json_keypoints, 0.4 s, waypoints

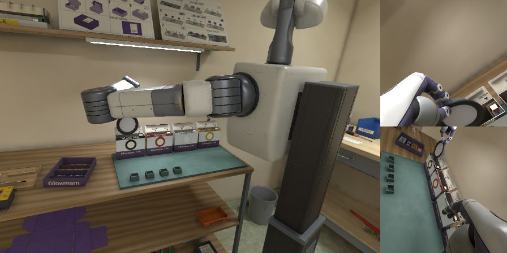R 440 -205 251, 1 0 -100, 83 56 0, 90, tips 15 -6 124, 24 100 126, 6 99 126, -10 40 66, -22 39 60. L 714 188 258, 24 -6 -97, -94 25 -25, 0, tips 15 -40 123, 24 -53 125, 7 -53 125, -10 -43 56, -22 -42 51. Camera -304 657 564, 71 -63 -31, -65 -76 7
{"right": {"points": [438.9, -204.2, 371.1, 394.0, -235.7, 251.0, 485.2, -173.6, 251.3], "thumb": [15.2, -5.8, 124.3], "index": [23.7, 99.5, 125.8], "middle": [5.9, 99.5, 125.6], "ring": [-9.8, 40.0, 65.6], "little": [-21.5, 39.2, 59.6]}, "left": {"points": [685.7, 195.6, 374.6, 705.0, 190.7, 255.9, 723.7, 185.6, 260.8], "thumb": [15.1, -40.2, 123.3], "index": [23.7, -52.8, 125.1], "middle": [6.7, -53.3, 125.1], "ring": [-10.0, -43.0, 55.8], "little": [-21.9, -42.1, 50.8]}}

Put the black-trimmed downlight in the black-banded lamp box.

{"right": {"points": [439.4, -204.6, 370.8, 394.5, -235.6, 250.6, 485.7, -173.5, 251.1], "thumb": [15.1, -5.8, 124.3], "index": [23.5, 99.8, 125.9], "middle": [5.9, 99.3, 125.6], "ring": [-9.8, 39.9, 65.0], "little": [-21.4, 39.2, 59.7]}, "left": {"points": [681.6, 193.7, 322.0, 707.7, 189.4, 204.6, 726.2, 184.8, 210.6], "thumb": [19.2, -76.1, 102.4], "index": [19.0, -34.2, 115.6], "middle": [4.2, -33.9, 113.2], "ring": [-10.3, -42.4, 56.1], "little": [-21.5, -42.1, 50.7]}}
